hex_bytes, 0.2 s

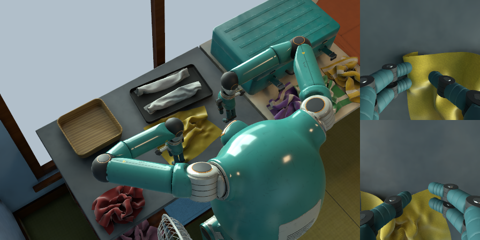R 224 1609 1017, 1 100 -2, 52 -3 -85, 22, tips 0 -20 145, 12 19 147, -12 19 147. L 10 1628 822, 0 100 -1, -52 1 86, 21, tips 0 20 146, 12 -19 147, -12 -19 147. Base. Camera 2466, 2 85 52, 100 -2 0

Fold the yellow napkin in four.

73A88E861800800800D35800800800800800800800800800800800800800800800D3D800800800800800800800800800800800800
